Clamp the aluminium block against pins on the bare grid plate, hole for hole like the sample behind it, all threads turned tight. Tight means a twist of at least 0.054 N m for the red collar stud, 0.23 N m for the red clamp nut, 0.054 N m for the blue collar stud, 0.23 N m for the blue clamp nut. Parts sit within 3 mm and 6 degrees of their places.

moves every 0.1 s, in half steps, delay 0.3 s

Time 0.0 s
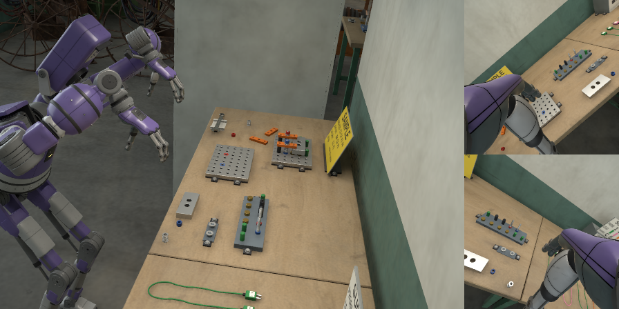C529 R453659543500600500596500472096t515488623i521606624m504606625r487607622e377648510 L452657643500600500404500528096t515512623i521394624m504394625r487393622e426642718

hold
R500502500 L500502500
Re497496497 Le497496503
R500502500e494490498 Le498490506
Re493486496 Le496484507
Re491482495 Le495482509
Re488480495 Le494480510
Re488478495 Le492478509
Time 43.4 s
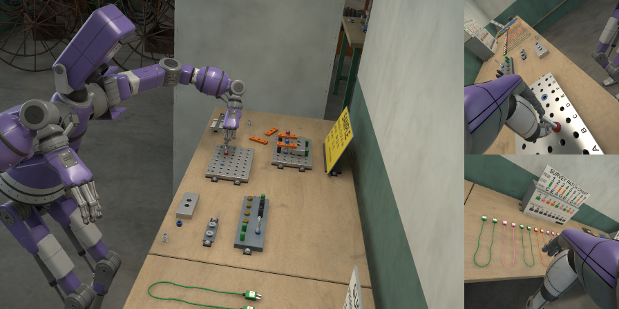C529 R428657470500600500576500435096t515488623i521606624m504606625r487607622e348651470 L513715676499600501502499600008t515469624i515437625m506456569r490460563e447652699

L501498499500486497500m500500502
L501500499m500500502
Lm500500502
Lm500500502
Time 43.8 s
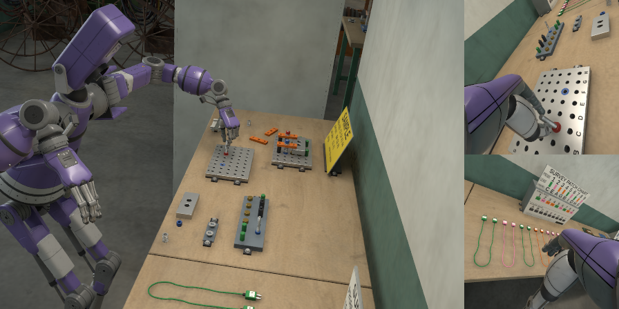C529 R427657470500600500576500435096t515488623i521606624m504606625r487607622e348651470 L513715676500600500443500582008t515469624i516436625m506457571r490459565e431655708

Lt500496500i500504500m500500502
hold
Lt500496500i500504500
L500500500499504499500t500496500i501505500
L499500501500522500500
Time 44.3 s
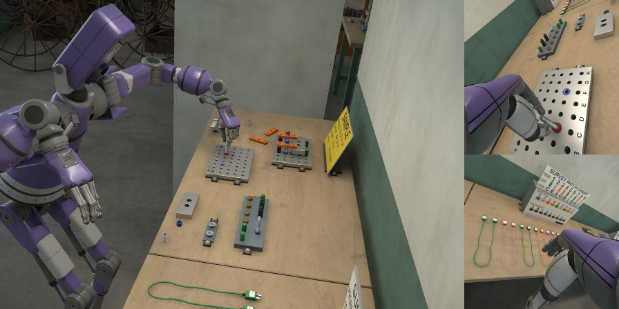C529 R428657470500600500576500435096t515488623i521606624m504606625r487607622e348651470 L513715676500600501442500582007t515469624i516437625m506457574r490459566e430655709

L499502501501562501500t500496500i501505500
L500502500500594500500t500499500i500502499e587482457
L501502499499606501500t500494498i501508497m500500499r500500499
L503498500500608500500t501488496i502513495m500500497r500500497
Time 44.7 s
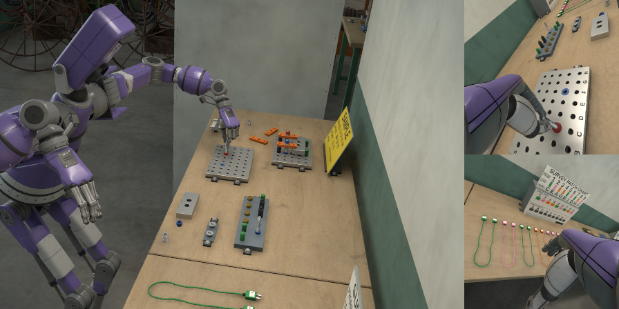C529 R428657470500600500576500435096t515488623i521606624m504606625r487607622e348651470 L513715676500600500448500586000t515464624i516441626m506457574r490459566e432655708

L501500499500612500500t501485494i503516494
L500500500500610500500m500500497r500500497e585504407
L500500500503608500500m500500497r500500497
L501498499503610500500m500500497
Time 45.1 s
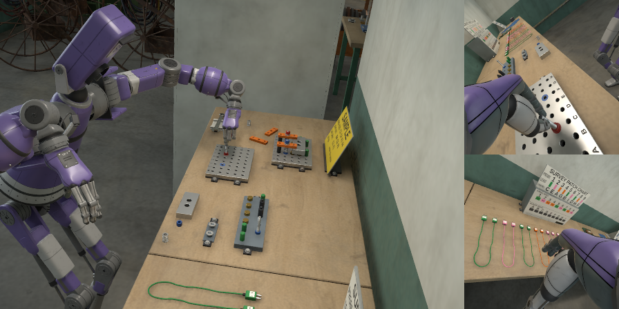C529 R428657470500600500576500435096t515488623i521606624m504606625r487607622e348651470 L513715676500600500522500598000t516462624i516443625m506457573r490459565e452652695

L499498499501608501500m500500497r500500497
L499498499501592501500e517486472
L500498500503550500500t501484495m500500497r500499497
L500498500503514500500
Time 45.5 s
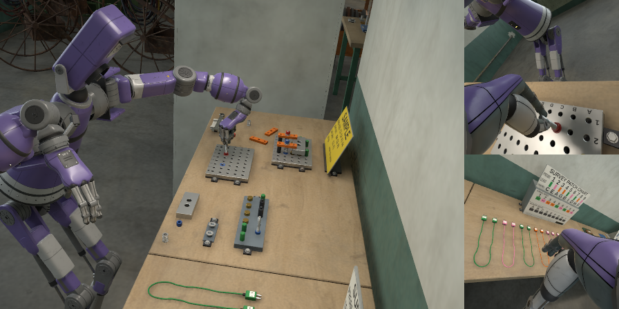C529 R428657470500600500576500435096t515488623i521606624m504606625r487607622e348651470 L513715676501600499587500550000t516462624i518444625m506456569r490459561e467654677

Lt501484494m500500497r500499498
hold
Lt500490497i500508497
L500500500500496500500t500499500i500501500m500500501r500500501
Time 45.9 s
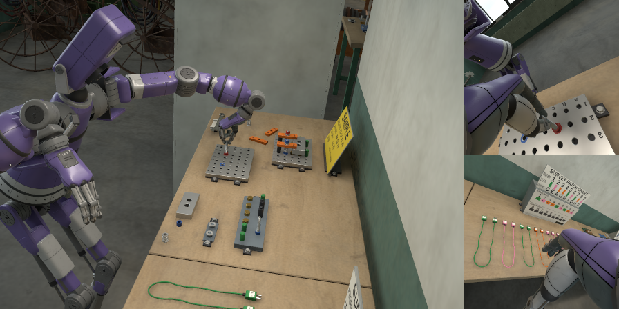C529 R428657470500600500576500435096t515488623i521606624m504606625r487607622e348651470 L513715676500600499600500509000t516463624i518444625m506456566r490459558e469652674

Lt500501500i500499500
L499500499501496499500t500501500i500499500
L499500499501482499500t500502500i500498500
L500500500500448500500t500502500i500498500
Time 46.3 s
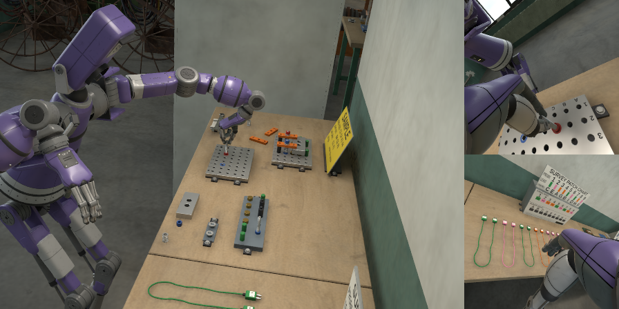C529 R428657470500600500576500435096t515488623i521606624m504606625r487607622e348651470 L513715676500600500599501511000t516464625i517443626m506456565r490458557e469652673

L500500503500422500500t500507500i500493500m500500502r500501502
L500500503500414500500i499494500m500499504r500501505e478502537
L500500500499414499500t499504500i498495500m500500506r500501506
L500500500499414499500m500500506r500501505
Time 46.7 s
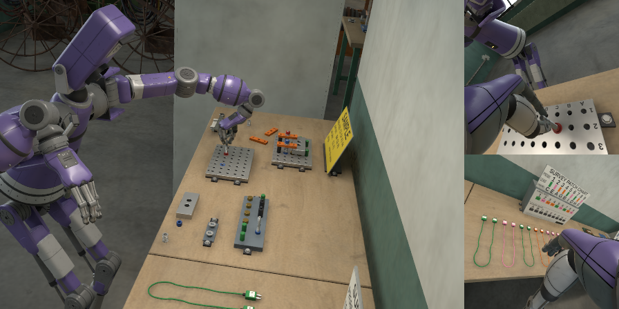C529 R428657470500600500576500435096t515488623i521606624m504606625r487607622e348651470 L513715676500600501589500545004t516468625i517440626m506456566r490458558e467654676

L499500501500412500500m500500502
L499498501500412500500m500500502r500500502e429490574
L500498500499412499500m500500502
L499500499499414499500
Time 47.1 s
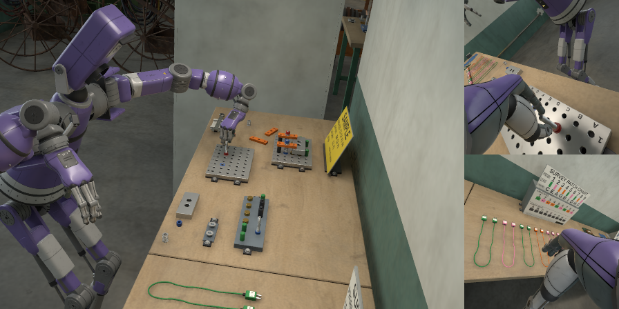C529 R428657470500600500576500435096t515488623i521606624m504606625r487607622e348651470 L513716676500600501550499586011t515472625i516435626m507456572r490460564e461653686

L500492497499428499500
L501470493499460499500
L504458477499484499500
L512464444500484500500
